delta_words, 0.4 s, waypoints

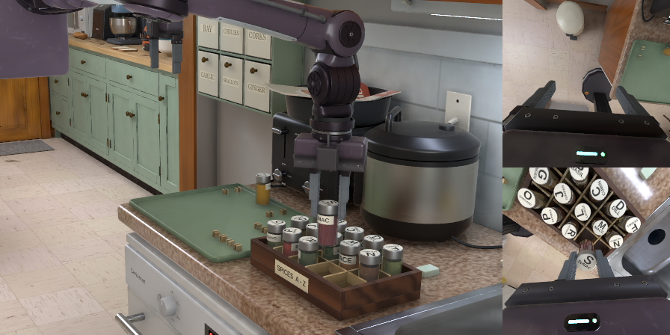R 131 372 1154, 0 100 0, 97 0 -24, 33. L -216 235 1910, 0 100 0, 55 0 -83, 110. Base. Camera 527, 0 25 97, 100 -1 0

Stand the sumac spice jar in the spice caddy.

R left 1 down 31 away 1 tipaway 0 close 10 L left 1 away 1 tipaway 0 B500500500
